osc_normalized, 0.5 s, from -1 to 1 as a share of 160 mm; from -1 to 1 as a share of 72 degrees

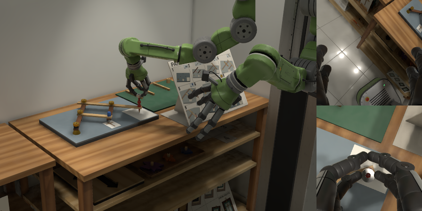R 356 -509 124, -34 -26 -91, -61 80 0, 0, tips 18 -8 146, 18 5 146, -18 15 147, -18 -20 147. L 524 193 311, 41 -55 -73, -52 -80 31, 126, tips 18 74 147, 18 -74 147, -18 -74 147, -18 74 147. Base. Camera 1173 1157 809, -44 -81 -38, -88 47 2

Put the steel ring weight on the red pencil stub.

[-0.001, 0.000, -0.105, 0.000, 0.000, 0.000, 1.00, 0.000, 0.000, 0.000, 0.000, 0.000, 0.000, 0.000, 0.000, 0.000, 0.000, 0.000, 0.000, 0.000, 0.000, 0.000, 0.000, 0.000, 0.000, -1.00, 0.000, 0.000, 0.000, 0.000, 0.000, 0.000, 0.000, 0.000, 0.000, 0.000, 0.000, 0.000, 0.000, 0.000, 0.000]
